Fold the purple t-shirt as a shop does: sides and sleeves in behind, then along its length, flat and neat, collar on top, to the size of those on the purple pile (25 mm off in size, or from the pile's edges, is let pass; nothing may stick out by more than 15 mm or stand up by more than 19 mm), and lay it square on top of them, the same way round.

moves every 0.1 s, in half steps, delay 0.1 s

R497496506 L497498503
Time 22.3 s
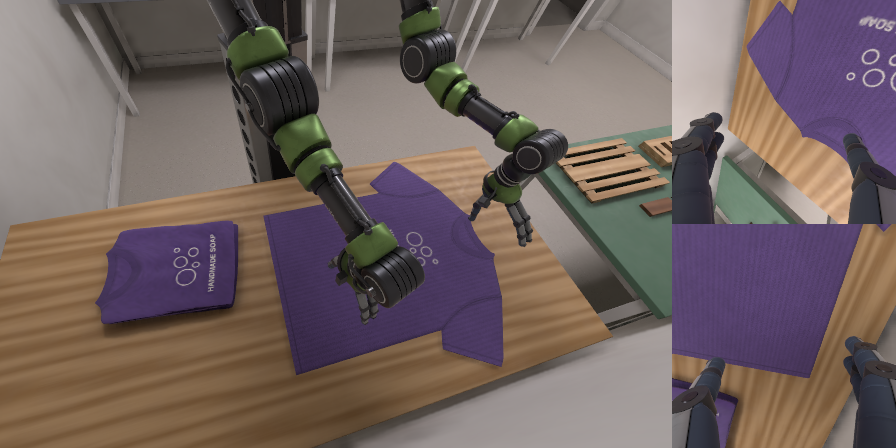C558 R520669313500600500556500417126t500425646i512574647m488574647e482583364 L617664357527588460451548573126t500575645i512426647m488426647e562602438

B501504496
B502514486
R497496506 B504528473
B507540462
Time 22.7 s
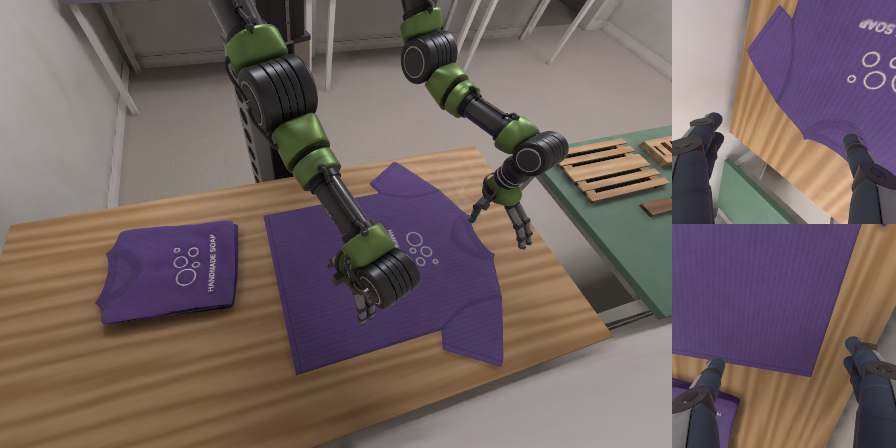C558 R518670313500600501553500415126t500425646i512574647m488574647e483582366 L616664353525588460454548575126t500575645i512426647m488426647e565602437

B509549454
B511554449
B511555448
B510551451
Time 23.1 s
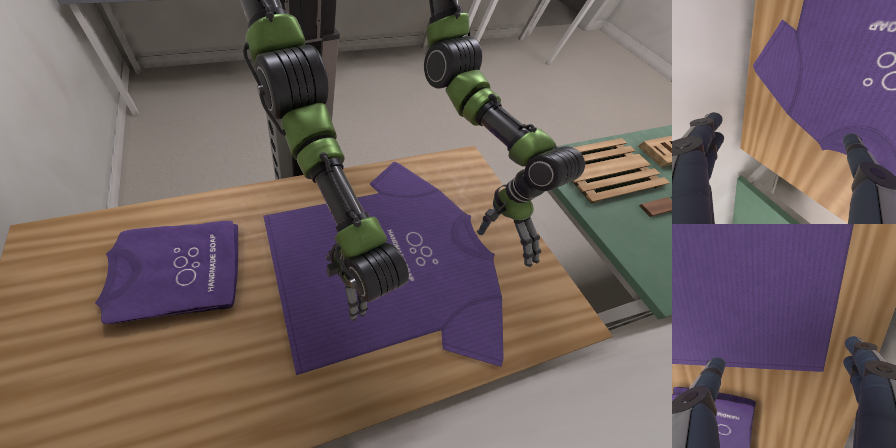C558 R516669317500600500541500409126t500425646i512574647m488574647e487582372 L619664343519588456464548580126t500575645i512426647m488426647e576602433

B508544457
B507534466
B504521478
B501508491
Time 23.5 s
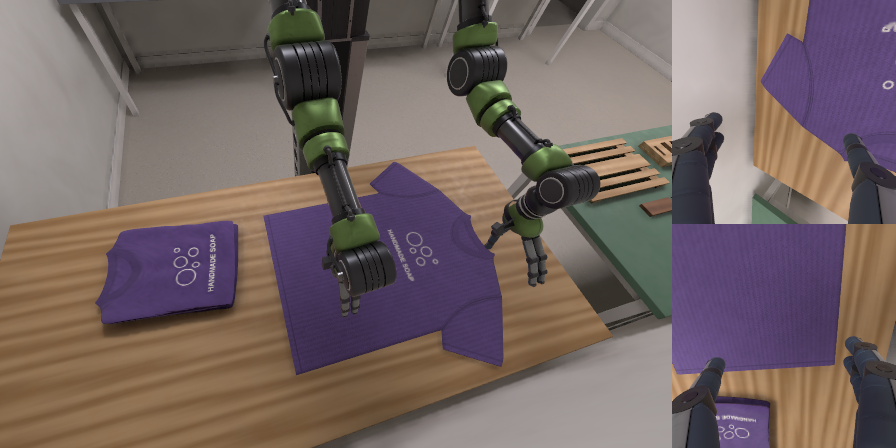C558 R514669319500600500529501404126t500425646i512574647m488574647e491582379 L619665332513588454474548584126t500575645i512426647m488426647e589602426

hold
hold
hold
L503500502
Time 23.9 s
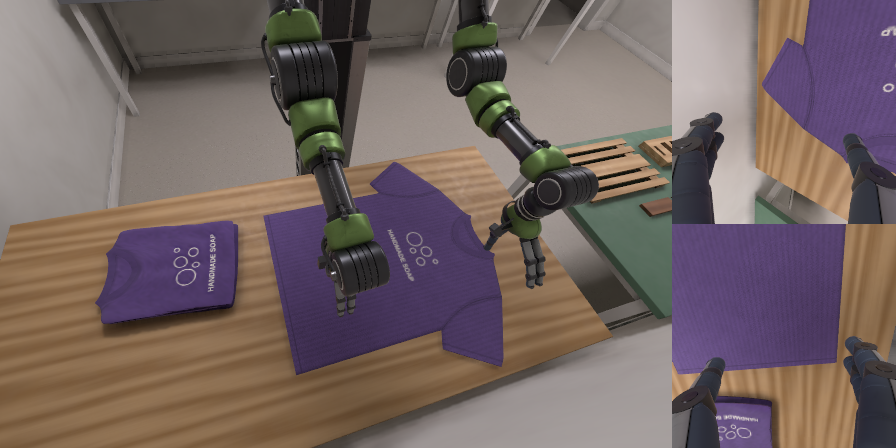C558 R512669319500600500529500404126t500425646i512574647m488574647e491582379 L617664332514588454475548584126t500575645i512426647m488426647e589602426

hold
hold
hold
hold
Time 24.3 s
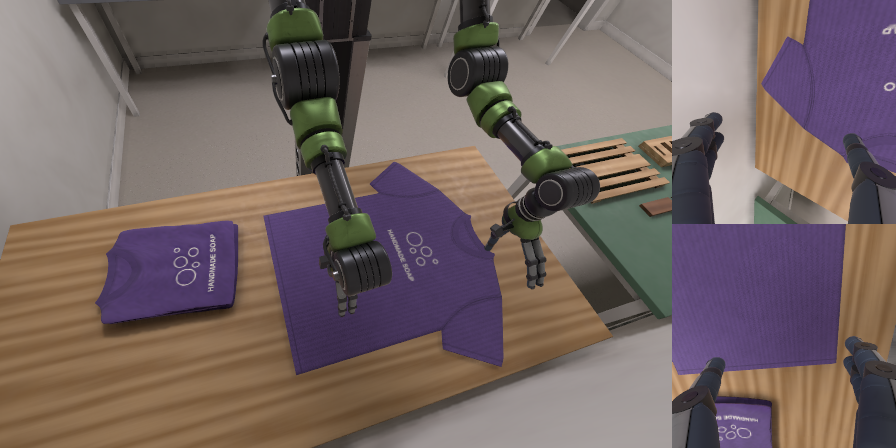C558 R513669319500600500529500404126t500425646i512574647m488574647e492582379 L619665332514588454474548584126t500575645i512426647m488426647e589601426

hold
R491498500495506502500t500504500i500496500m500496500 L503498502498492499500t500496500i500504500m500504500
R487502490490514506500t500512500i500488500m500488500 L515498502495484497500t500488500i500512500m500512500
R480508482483524509500 L527500501493472496500t500488500i500512500m500512500
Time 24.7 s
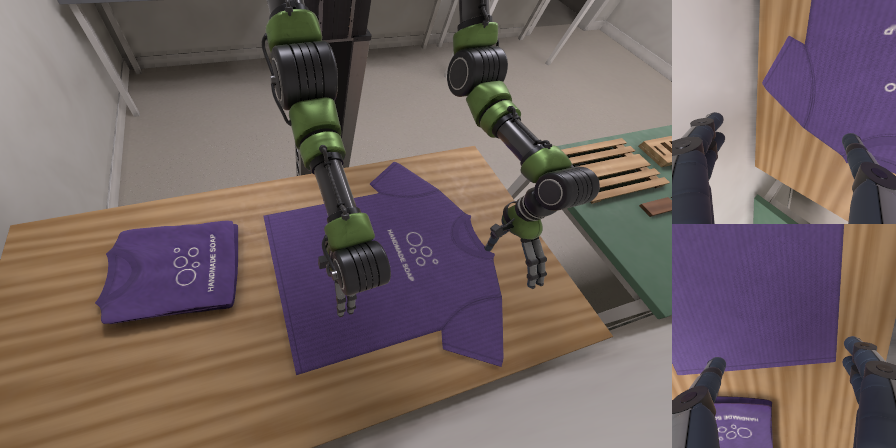C558 R512670318499600499527499404126t500427646i512571647m488571647e491583379 L619664332515588454472548583126t500573646i512429647m488429647e589602426

R475508475480530512500t500511499i500490499m500490499 L534500501491464495500t500489500i500511500m500511500
R471510475477536512500t500511499i500490499m500490499 L536500502490458494500t500489500i500511500m500511500
R469508474477538512500t500511500i500489500m500489500 L537500504490458494500t500489500i500511500m500511500
R468508475477538512500t500512500i500488500m500488500 L535500508490458494500t500489500i500511500m500511500
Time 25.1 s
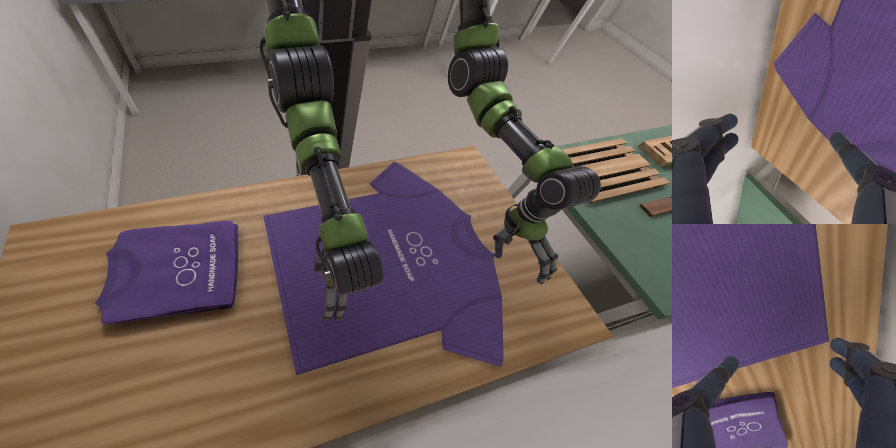C558 R508672313490599488509488401097t500443645i512556646m488556646e490585380 L625665331528584454456554572097t500558646i512444647m488444647e590602427

R468504475475538511500t500513500i500487500m500487500 L534498509490456494500t500489500i500511500m500511500
R469504478476540510500t500512500i500488500m500488500 L534498509489456496500t500489500i500511500m500511500
R469504481479540509500t500512500i500488500m500488500 L533498511488456498500t500489500i500511500m500511500
R469502481479542509500t500512500i500488500m500488500 L530500512489458499500t500489500i500512500m500512500
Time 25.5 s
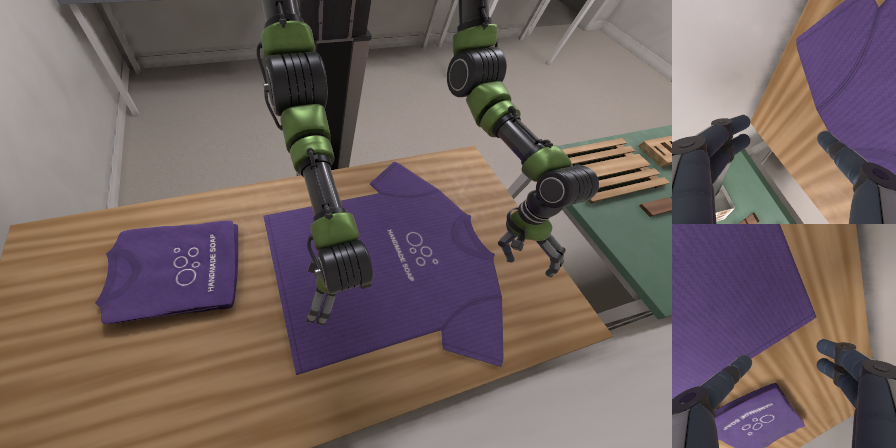C558 R501673307478595477483473405064t500459645i512540647m488540647e487590383 L633665333544580460439560551067t500543646i512459647m488459647e591604429

R469502485480542507500t500504500i500497500m500497500 L529500514489458499500i500507500m500507500
R470500488480542507500t500514497i500489498m500489498 L526500515488458500500t500491498i500507499m500507499
R470500488481540505500t500501500i500499500m500499500 L524500518488456500500t500497500i500503500m500503500
R471500491482542504500t500513498i500490499m500490499 L522500519488456500500t500491498i500507499m500507499
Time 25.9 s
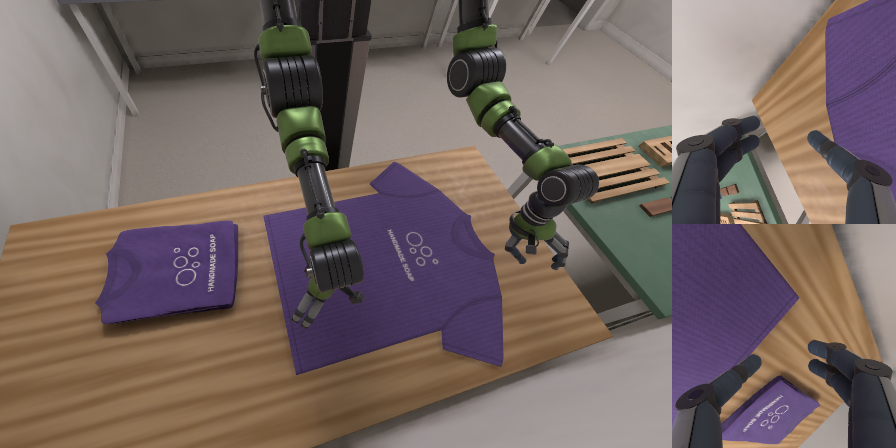C558 R496674303466590473460460417043t500471644i512531646m488531646e485592385 L638665335554577468428563529048t500533645i512467646m488467646e591605430

R472500493480542503500t500498501i500500501m500500501 L522502519489456503500t500481495i500515497m500515497
R473500494481542501500 L519502520489458503500t500496500i500504500m500504500
R474500497483542502500 L519504520489458503500t500506502i500497501m500497501
R476500498484544500500 L516504520488458505500
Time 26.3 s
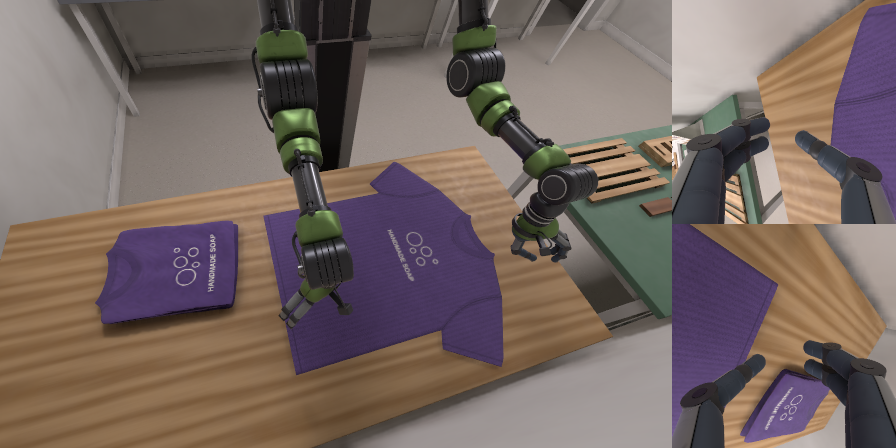C558 R491674302459587473443452433043t500470645i512530646m488530646e483595386 L642666338560577477422563507030t500523643i512476645m488476645e592605431

R477500501485544498500 L514504519488458505500
R476502503485544498500 L512504520487458507500
R478500502485544498500 L509506521487458507500
R482500504486544497500 L506506522487458507500
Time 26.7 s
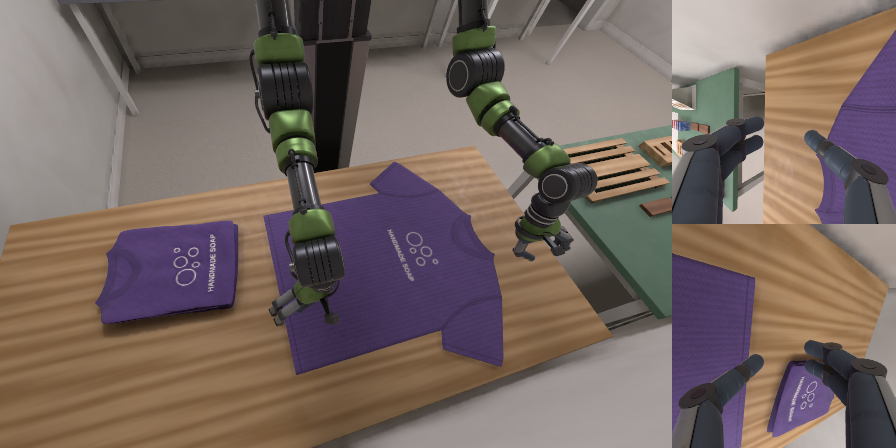C558 R487675301452585477427447456045t500469645i512530647m488530647e481598388 L645667342562578488422559481044t500531646i512470647m488470647e592606432

R484500505485542494500 L507506520489458508500
R484502507486542492500 L505506519488458509500
R485502506486544492500 L503508520488458509500
R487502507488544493500 L499508518487458511500
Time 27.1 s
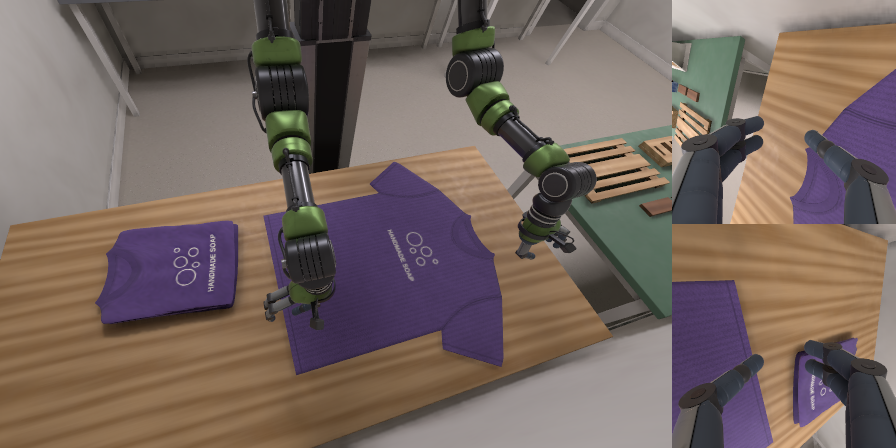C558 R484675302450585484417447483045t500469645i512530647m488530647e479600391 L646668345560580499428553456045t500531646i512470647m488470647e592607434

R489502508489544491500 L497508517487460511500
R491502509488542489500 L497508514487460511500
R493502508488542489500 L497510514487460511500
R495504509489542487500 L495508513486460513500
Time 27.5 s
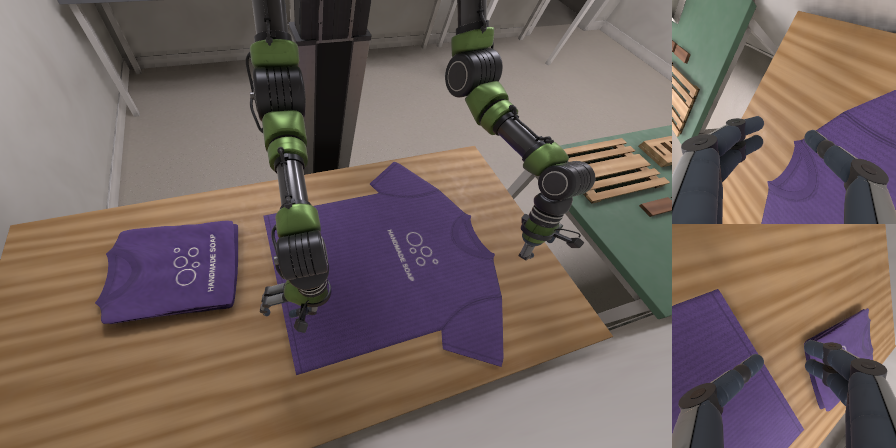C558 R482676303451587491413452510045t500469645i512530647m488530647e478603393 L646670348553585507439544434045t500531646i512470647m488470647e593608435

R497502505489542487500 L493508512488460514500
R499502506490542485500 L492508510487460516500
R500502504490542485500 L491508509487460516500
R502502505489542483500 L489508508485462515500
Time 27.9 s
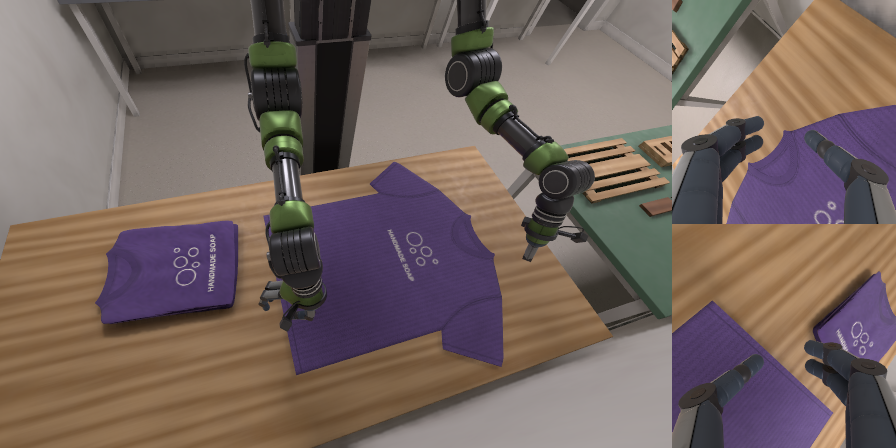C558 R482677304457590498416461537045t500469645i512530647m488530647e476605395 L644673350542590512454533417045t500531646i512470647m488470647e593609436

R504500505489542483500 L488506505485462515500
R504500505490542481500 L486506504486462517500
R508498502490540481500 L486506501486462517500
R509498500491540479500 L487506499486462517500
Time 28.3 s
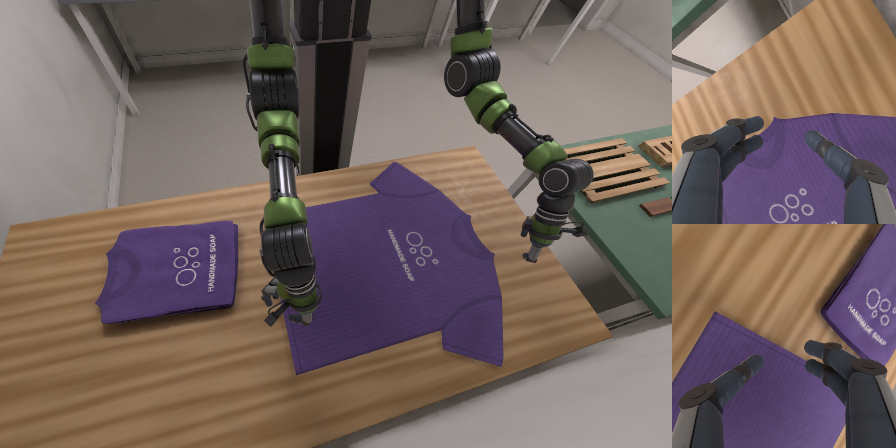C558 R483677304468595503425473561045t500469645i512530647m488530647e474607398 L642674350530595513473521406045t500531646i512470647m488470647e593610438

R509498500491540479500 L486506497485462519500
R510496499492538477500 L487504495485462519500
R511494497490538476500 L487502495482462520500
R512492495490538476500 L485500494482464520500
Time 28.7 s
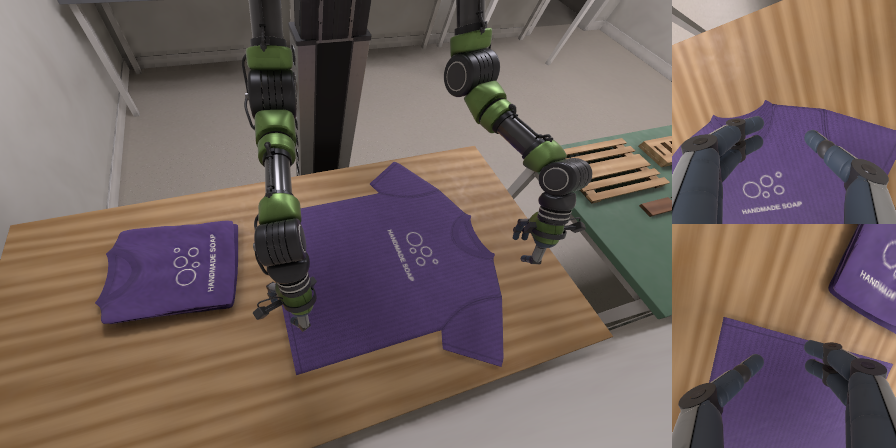C558 R486677303484599503442488581045t500469645i512530647m488530647e472610401 L639676349514599509498509400045t500531646i512470647m488470647e594611440

R513492498491536475500 L486500492484466521500
R511490497492530477500 L489500491488472518500
R509492496494522483500 L490500492490478513500
R504496497496514491500 L495498497493486508500
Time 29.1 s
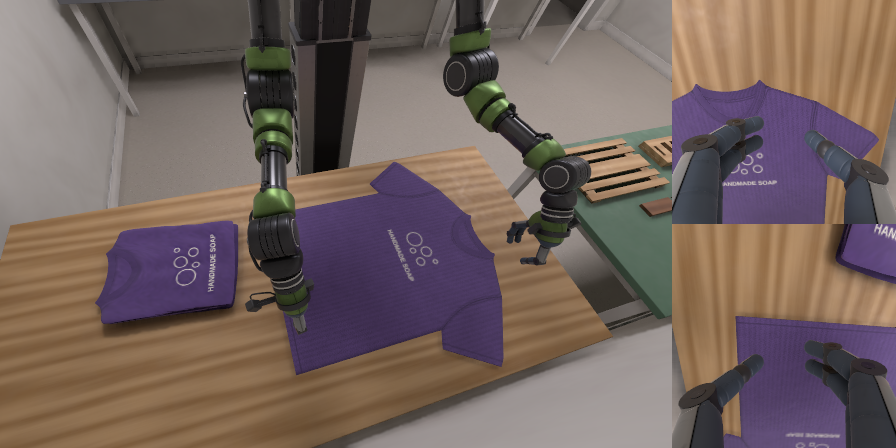C558 R488676302498600501457498590045t500469645i512530647m488530647e471611404 L637676347502600502515502401045t500531646i512470647m488470647e594611441

hold
L499498502
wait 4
R500496504 L500496504
L499496506
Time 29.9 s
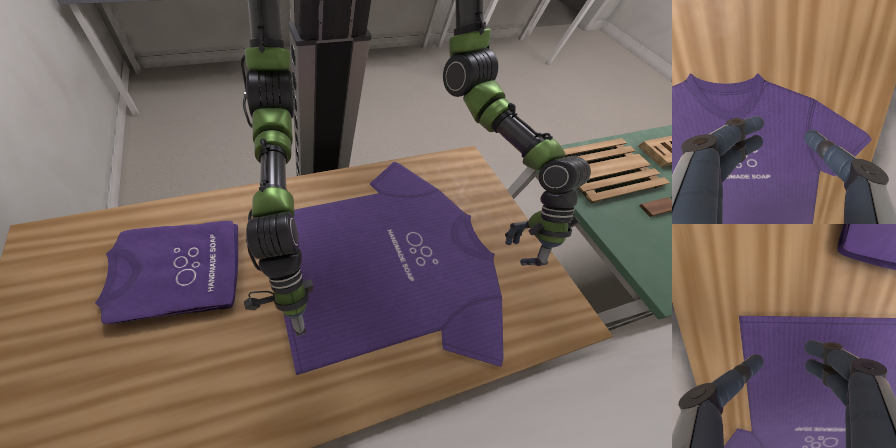C558 R488676302500600500461501592045t500469645i512530647m488530647e471612405 L636676347500600500519500402045t500531646i512470647m488470647e594611441

hold
hold
L499498502
hold
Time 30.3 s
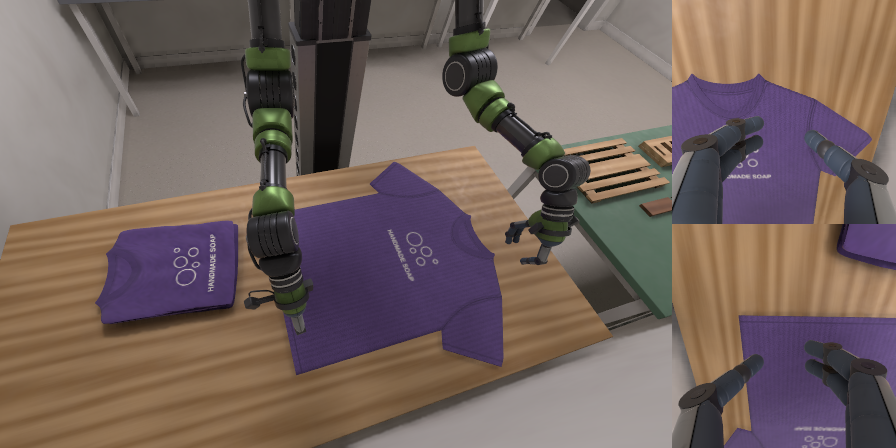C558 R488676302500600500461500592045t500469645i512530647m488530647e471612405 L636676347500600500519500402045t500531646i512470647m488470647e594612442

hold
R499506502e501504494 L499506502e501504494
R499520502e501518494 L499520502e501518494
R499536502e501534494 L499538502e502534497
R499550502e501542494 L499552502e503544495
R499560502e501546494 L499560502e503546495
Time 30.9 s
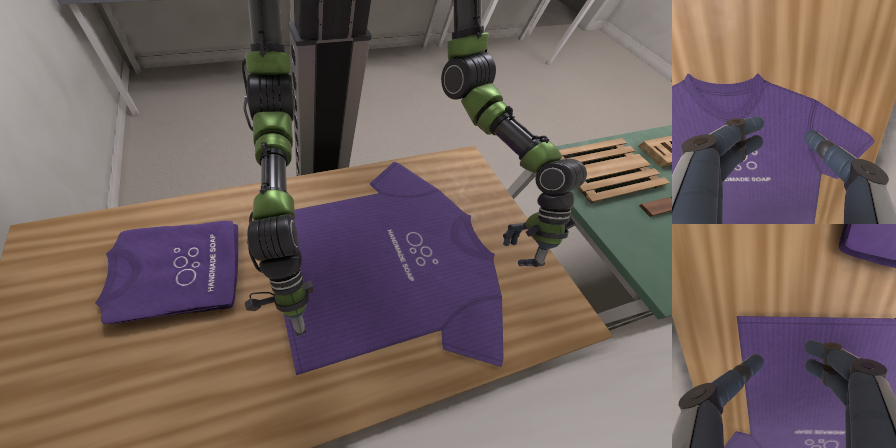C558 R488680302500600500461500592045t500469645i512530647m488530647e471617405 L636681347500600500519500402045t500531646i512470647m488470647e594617441

R501556503e501546494 L499554502e503546495
R501548503e501546494 L499548502e502546497
R500546504e501546494 L501546503e502546497
R498546503e501546494 L500546504e502546497
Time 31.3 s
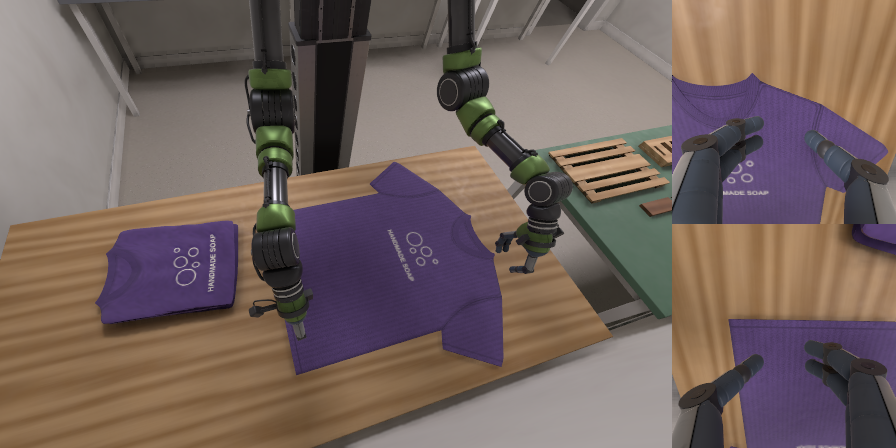C558 R489690302500600500461500592045t500469645i512530647m488530647e471624404 L636690347500600500519500402045t500531646i512470647m488470647e594624441

R498546503e501544494 L501544503e502546497
R499546502e501544494 L499544502e500546496
R499542502e501544494 L499542502e500546496
R499534502e500546496 L499534502e500546496
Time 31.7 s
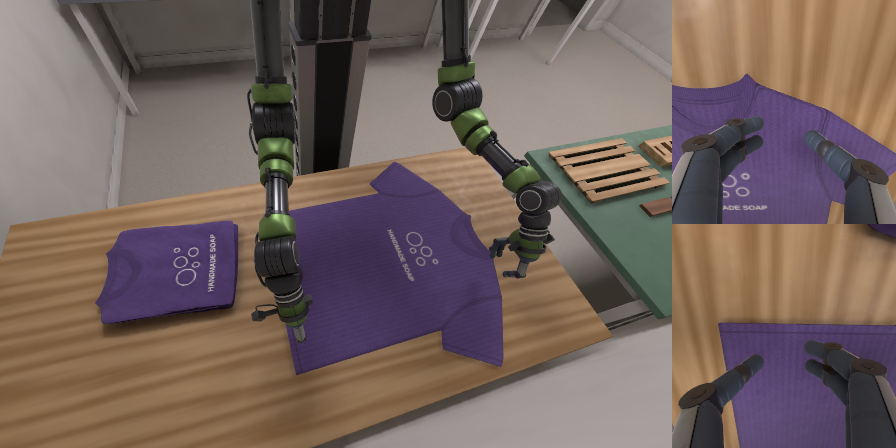C558 R488699302500600500461500592045t500469645i512530647m488530647e471633404 L636699347500600500519500402045t500531646i512470647m488470647e594633441

Re500530496 L499518502e500530496
hold
R499498502500500500500
hold
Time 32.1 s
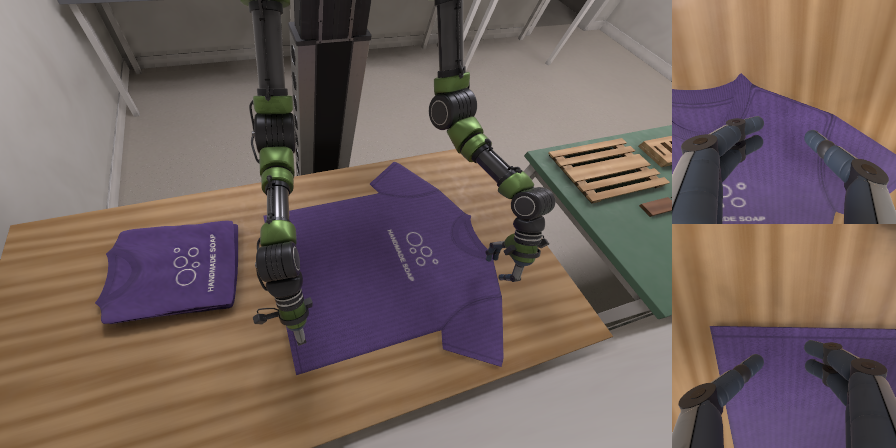C558 R488703302500600500461501592045t500469645i512530647m488530647e471640405 L636703347500600500519500402045t500531646i512470647m488470647e594639442

R501500503
hold
hold
R499500502 L499502502
R499504502 L501504503
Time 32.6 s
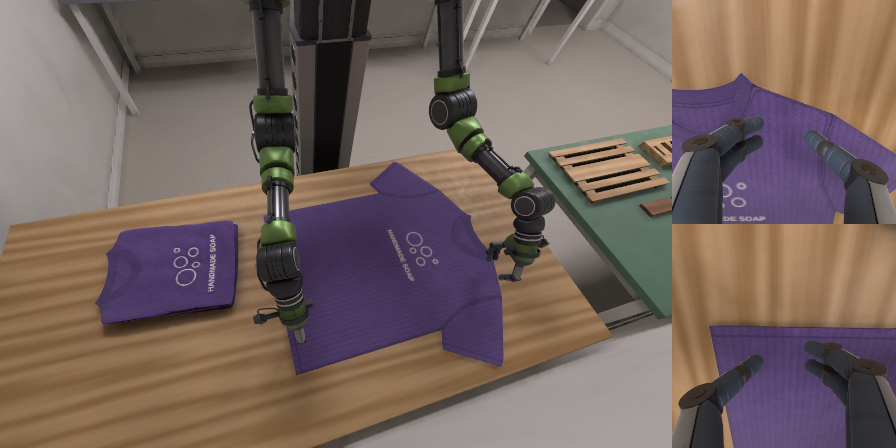C558 R489703302500600500461500592045t500469645i512530647m488530647e471639405 L636703347500600500519500402045t500531646i512470647m488470647e594639441

R499510502 L501510503
R499514502 L501514503
R499518502 L501518503
R501522503 L501522503
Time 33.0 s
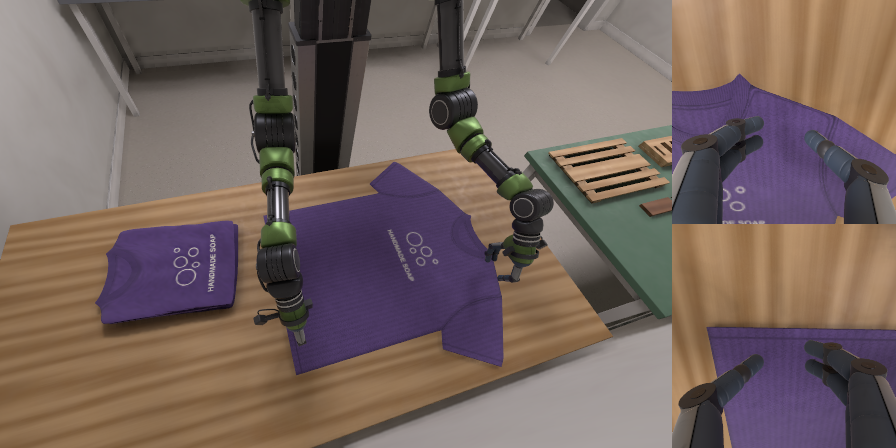C558 R488705302500600500461500592045t500469645i512530647m488530647e471639404 L636705347500600500519500402045t500531646i512470647m488470647e594639441

R501522503 L503524504
R501524503 L503524504
R499524502 L503524504
R498524503 L503524502
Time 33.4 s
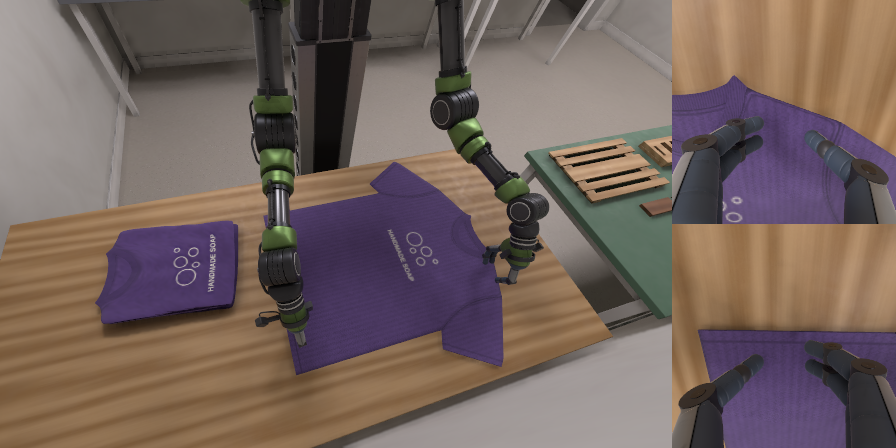C558 R489710302500600500461500592045t500469645i512530647m488530647e471639404 L637710347500600500519500402045t500531646i512470647m488470647e594638441

R498522503 L502522501
R501518503 L502518501
R501514503 L501512503
R501508503 L501508503499502497500
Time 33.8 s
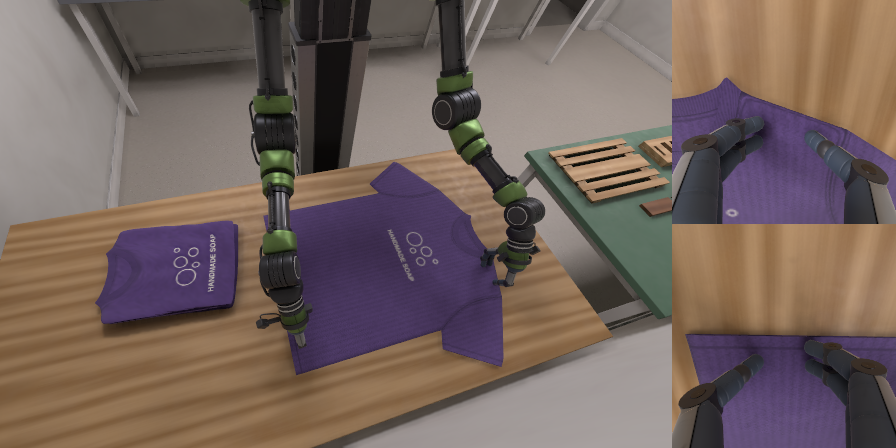C558 R489714302500600500461500592045t500469645i512530647m488530647e471638403 L637714347500600500519500402045t500531646i512470647m488470647e595637440

R499504502
L498502503
hold
hold
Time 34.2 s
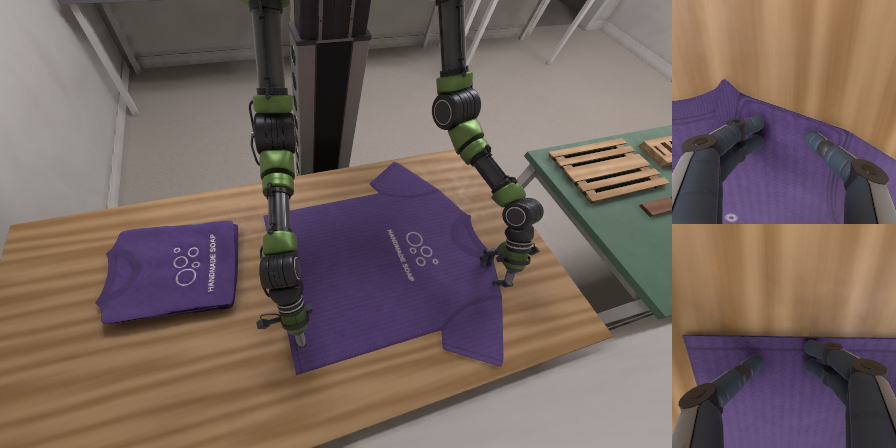C558 R489715302500600500461500592045t500469645i512530647m488530647e471638402 L637715347501600500519500402045t500532646i512470647m488470646e595637439

R499502502t500503500i500497500m500497500 L499504502t500496500i500503500m500503500
R499504502t500504500i500495500m500495500 L499506502t500495500i500505500m500505500
Rt500504500 Lt500495500
Rt500504500i500495500m500495500 Lt500495500i500505500m500505500
Rt500504500i500495500m500495500 Lt500495500i500505500m500505500
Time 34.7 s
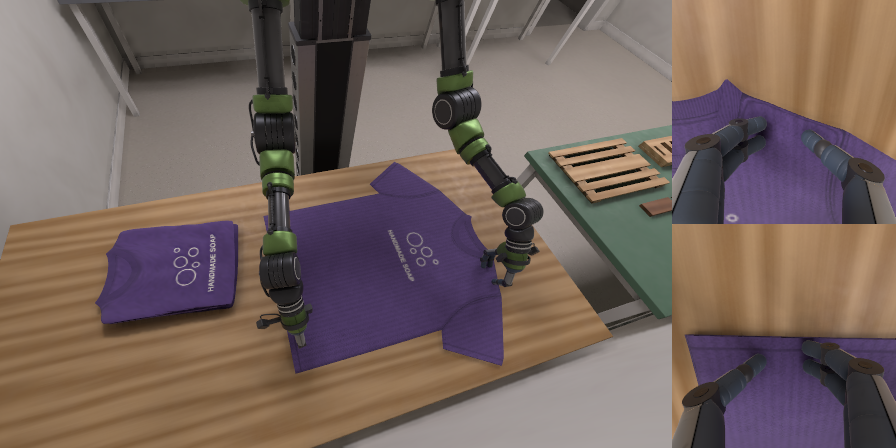C558 R489715302500600500461500592037t500473645i512527646m488527647e472638402 L637715347501600500519500402036t500527646i512474647m488474646e595637439

Rt500504500i500495500m500495500 Lt500495500i500505500m500505500
Rt500504500i500495500m500495500 Lt500495500i500505500
Rt500504500i500495500m500495500 Lt500495500i500505500m500504500
Rt500504500m500495500 Lt500495500i500505500m500504500
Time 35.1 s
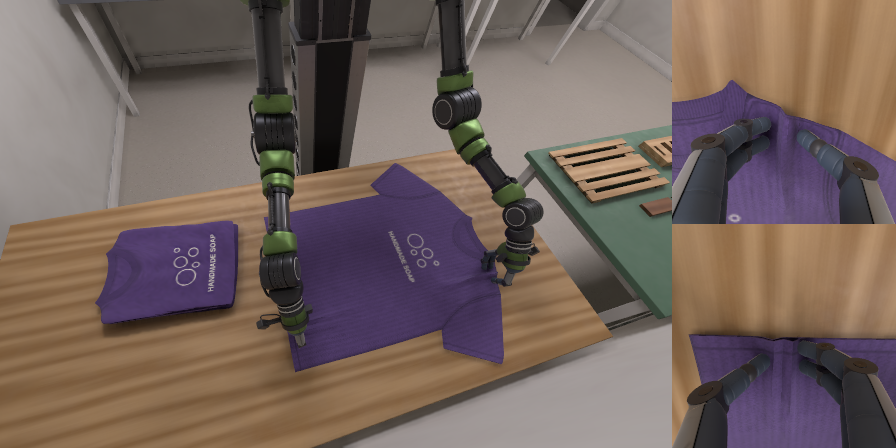C558 R489715302500600500461500592028t500477645i512522646m488522646e472638402 L637715347501600500519500402026t500522646i512479646m488478646e595637439

Rt500504500i500496500m500495500 Lt500495500i500505500m500504500
Rt500504500i500496500m500495500 Lt500495500i500505500m500504500
Rt500504500i500496500m500495500 Lt500495500i500505500m500504500
Rt500504500i500496500m500495500 Lt500495500i500505500m500504500
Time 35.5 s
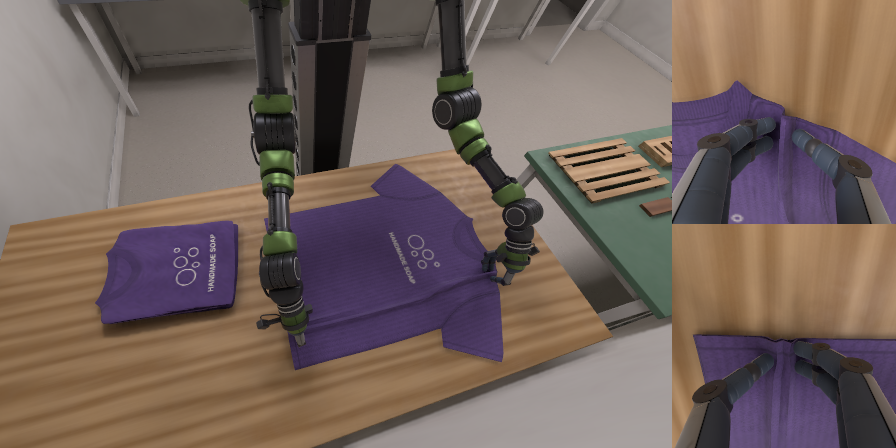C558 R489715302500600500461500592021t500481645i512518646m488518646e472638402 L637715347501600500519499402018t500517646i512483647m488482646e595637439

Rt500504500i500496500m500495500 Lt500495500i500505500m500504500
Rt500504500i500496500m500495500 Lt500495500i500505500m500504500
Rt500504500i500496500m500495500 Lt500495500i500505500m500504500
Rt500504500i500496500m500495500 Lt500495500i500505500m500504500
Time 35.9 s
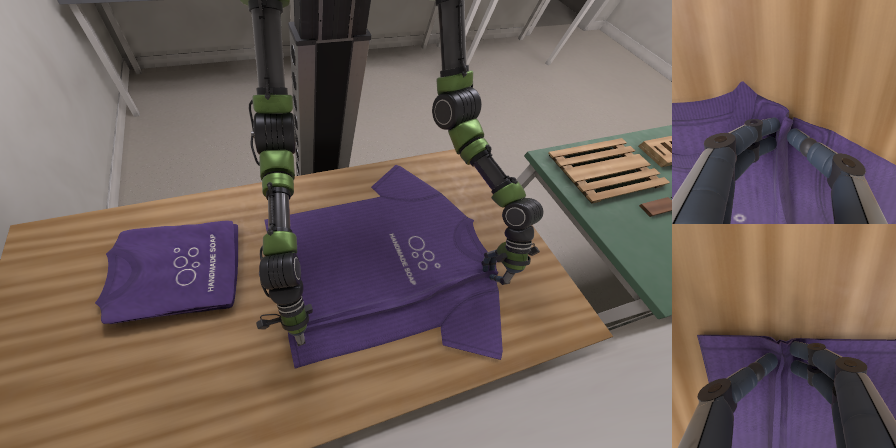C558 R489715302500600500461500592012t500485645i512514646m488513647e472638402 L637715347501600500519499402008t500512646i512488647m488486646e595637439

Rt500504500i500496500m500495500 Lt500495500i500505500m500504500
Rt500504500i500496500m500495500 Lt500495500i500505500m500504500
Rt500505500i500496500m500495500 Lt500499500i500506500m500504501
Rt500505500i500495500m500494500 Li500507499m500505500
Rt500501500i500495500m500493500 Li500502499m500506499
